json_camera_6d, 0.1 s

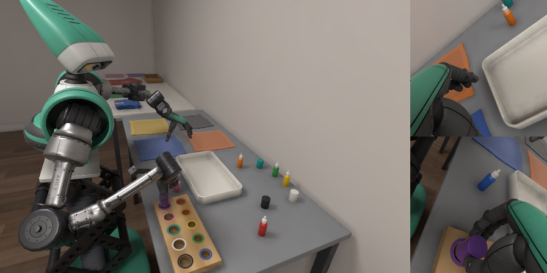R -149 216 825, -6 91 42, -18 -42 89, 25, tips 16 25 125, 24 65 126, 6 65 125, -10 43 56, -22 42 51. L -126 6 1103, -5 90 43, -90 14 -40, 96, tips 15 12 123, 21 -106 124, 4 -106 125, -13 -107 122, -28 -104 102. Base. Camera 1446, 5 -90 -43
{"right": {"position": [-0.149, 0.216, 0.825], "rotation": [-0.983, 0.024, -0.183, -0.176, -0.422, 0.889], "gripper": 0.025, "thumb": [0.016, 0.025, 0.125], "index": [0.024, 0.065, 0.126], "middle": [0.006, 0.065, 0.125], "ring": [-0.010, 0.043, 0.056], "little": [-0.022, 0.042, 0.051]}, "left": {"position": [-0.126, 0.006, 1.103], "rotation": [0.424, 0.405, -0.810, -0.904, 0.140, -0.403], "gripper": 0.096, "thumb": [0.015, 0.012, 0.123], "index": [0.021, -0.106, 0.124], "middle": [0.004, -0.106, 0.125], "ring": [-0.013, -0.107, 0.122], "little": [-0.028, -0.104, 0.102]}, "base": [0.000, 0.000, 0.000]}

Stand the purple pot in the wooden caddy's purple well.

{"right": {"position": [-0.148, 0.218, 0.827], "rotation": [-0.982, 0.008, -0.191, -0.176, -0.423, 0.889], "gripper": 0.010, "thumb": [0.018, 0.041, 0.121], "index": [0.022, 0.055, 0.123], "middle": [0.006, 0.060, 0.123], "ring": [-0.010, 0.043, 0.055], "little": [-0.021, 0.042, 0.051]}, "left": {"position": [-0.126, 0.006, 1.103], "rotation": [0.424, 0.405, -0.810, -0.904, 0.141, -0.403], "gripper": 0.096, "thumb": [0.015, 0.012, 0.123], "index": [0.021, -0.106, 0.124], "middle": [0.004, -0.106, 0.125], "ring": [-0.013, -0.107, 0.122], "little": [-0.028, -0.104, 0.102]}, "base": [0.000, 0.000, 0.000]}
